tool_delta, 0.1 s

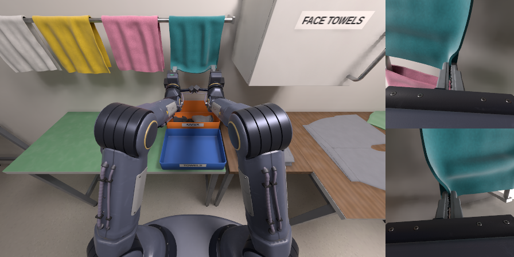R 101 247 670, 0 -31 95, 0 -95 -31, 3. L -91 254 673, -1 -29 96, -1 96 29, 3. Base. Head 0 45. Camera 623, 0 71 70, 100 0 0

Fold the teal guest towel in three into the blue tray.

R500500500500500500498 L497511501496498501501 B500500500
